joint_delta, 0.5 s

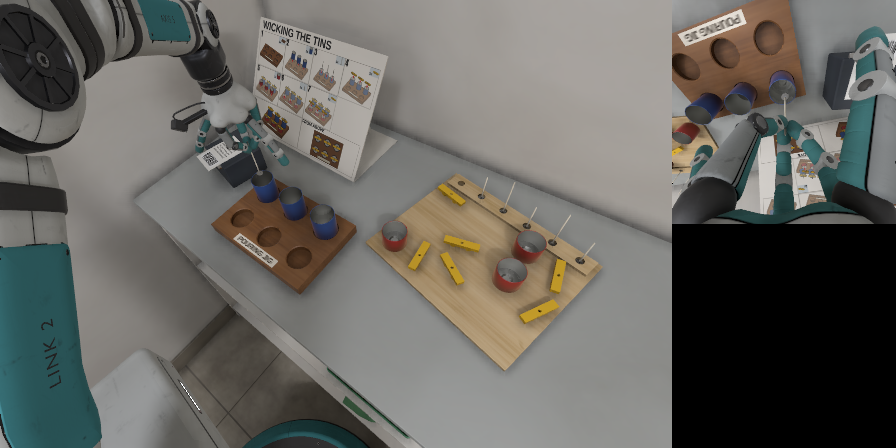R joints -48 44 72 -3 60 24, 518 490 186, 7 1 -100, 90 42 7, 0, tips 0 -6 146, 104 -33 136, 6 7 147, -5 6 147, -103 -34 136. Torso joints 712. Base. Camera 269 -102 672, 36 49 -80, 69 -71 -12

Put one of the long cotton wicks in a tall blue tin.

R501545521502438500500t500503499i500500500m497497498r501498499l500500500 B500500500
